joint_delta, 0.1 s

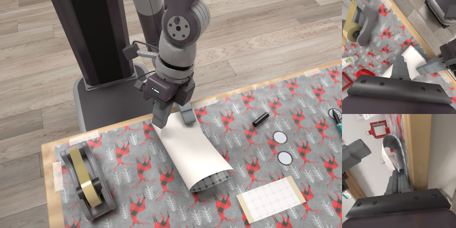R joints -59 86 11 72 60 -76 -99, 486 149 16, 99 0 -16, -16 0 -99, 6. L joints -8 38 26 92 56 18 -10, 499 73 78, 20 -29 -94, -55 76 -35, 0. Torso joints 683. Camera 770 -2 573, -48 18 -86, 33 95 1

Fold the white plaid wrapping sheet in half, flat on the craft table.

R501502500500499511499500 L501501498500497501502500
